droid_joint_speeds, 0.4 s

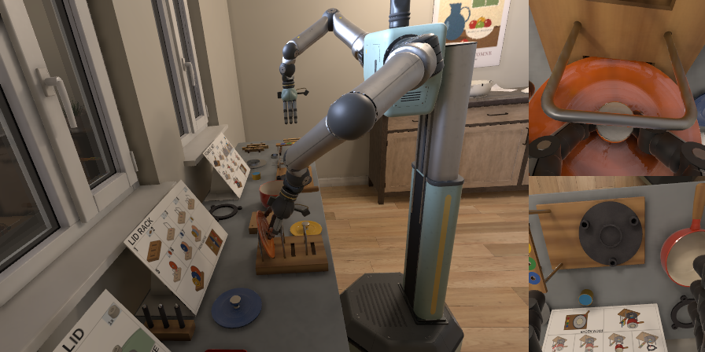R joints -30 128 21 121 -61 20 53, 440 -370 376, 0 0 -100, 0 100 0, 126, tips 0 -75 145, 23 74 147, 0 74 147, -23 74 147. L joints 72 52 -113 107 -36 -42 44, 528 261 111, 46 3 -89, -7 100 0, 12, tips 0 17 144, 23 -78 145, 0 -13 146, -23 -93 136. Torso joints 853. Base. Camera 413 1145 686, 12 -92 -37, -99 -8 -11

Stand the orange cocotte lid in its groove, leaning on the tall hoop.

[-0.01, 0.00, 0.00, -0.01, 0.00, 0.00, 0.00, 0.00, 0.000, 0.000, 0.000, 0.000, 0.000, 0.000, 0.000, 0.000, 0.000, 0.000, 0.000, 0.000, -0.01, -0.01, 0.00, -0.03, 0.00, 0.02, 0.00, 0.90, 0.000, 0.055, 0.026, 0.000, 0.000, 0.000, 0.000, -0.082, 0.048, 0.000, -0.013, -0.010, 0.000, 0.000, 0.000, 0.000]
